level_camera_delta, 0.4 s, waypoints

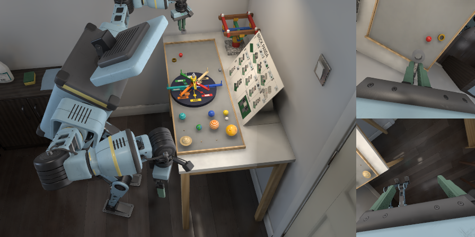R -67 978 539, 0 100 0, -18 0 -98, 110. L -7 1137 1622, 1 100 0, -91 1 -41, 11. Base. Camera 1299, -2 77 63, 100 3 0

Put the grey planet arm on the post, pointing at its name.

R500500500 L526483345500517501497 B500500500
